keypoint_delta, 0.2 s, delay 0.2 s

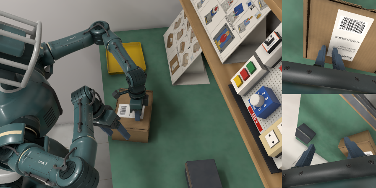R -80 923 688, 50 87 -5, -74 45 50, 80. L -10 1034 866, 3 100 -6, 12 6 99, 18. Base. Camera 1946, 0 72 69, 100 0 0

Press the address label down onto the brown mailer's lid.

R500500500 L499486500501500504500500495 B500500500
